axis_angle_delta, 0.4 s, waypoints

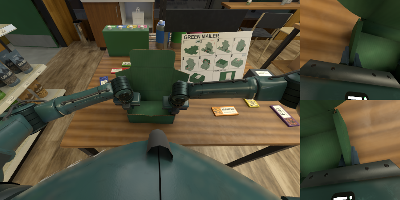R 457 -87 21, 29 1 -96, 2 -100 0, 9. L 458 123 38, 32 1 -95, 3 -100 0, 9. Base. Head 3 50. Camera 105 4 517, 64 4 -77, 6 -100 0

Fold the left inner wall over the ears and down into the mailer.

right position: 0.0 0.1 -0.5; rotation: 0.14 -0.95 0.26 1.2; gripper: 0.0
left position: 0.1 0.1 -1.0; rotation: 0.03 0.87 0.50 0.6; gripper: 0.8
head: -0.1 -0.1
